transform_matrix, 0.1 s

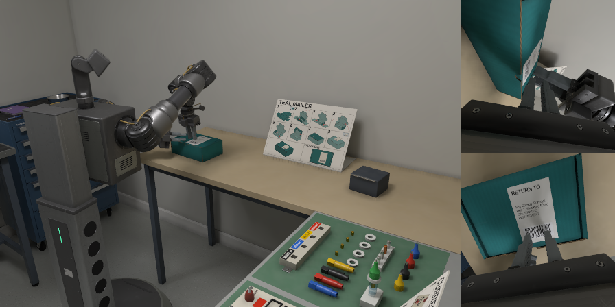R 571 -130 958, 14 -3 -99, -21 -98 0, 24. L 538 -97 964, 73 -66 -18, 18 -7 98, 12. Base. Camera -991 -1232 1607, 81 46 -37, 48 -88 -3
right matrix: 0.968 -0.206 0.140 0.571 -0.204 -0.979 -0.030 -0.130 0.143 0.001 -0.990 0.958; gripper: 0.024
left matrix: 0.661 0.179 0.728 0.538 0.747 -0.070 -0.661 -0.097 -0.067 0.981 -0.180 0.964; gripper: 0.012
base: 0.000 0.000 0.000

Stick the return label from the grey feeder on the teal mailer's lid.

right matrix: 0.969 -0.206 0.138 0.571 -0.203 -0.979 -0.031 -0.130 0.141 0.002 -0.990 0.960
left matrix: 0.661 0.179 0.729 0.538 0.747 -0.071 -0.661 -0.097 -0.067 0.981 -0.181 0.966
